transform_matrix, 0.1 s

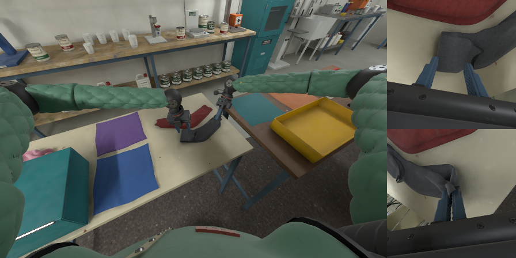R 732 -208 40, -38 37 -84, 60 -59 -54, 5. L 629 2 63, -3 -20 -98, -13 -97 20, 48. Base. Head -5 48. Camera 136 -8 621, 66 -6 -75, -9 -100 0
right matrix: 0.699 0.603 -0.385 0.732 0.715 -0.591 0.372 -0.208 -0.003 -0.535 -0.845 0.040; gripper: 0.005
left matrix: 0.991 -0.132 -0.025 0.629 -0.134 -0.971 -0.200 0.002 0.002 0.202 -0.979 0.063; gripper: 0.048
base: 0.000 0.000 0.000
head: -0.086 0.838

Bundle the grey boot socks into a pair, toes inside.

right matrix: 0.699 0.603 -0.386 0.732 0.715 -0.591 0.374 -0.209 -0.003 -0.537 -0.844 0.040; gripper: 0.000
left matrix: 0.991 -0.131 -0.027 0.629 -0.134 -0.969 -0.208 0.003 0.002 0.210 -0.978 0.054
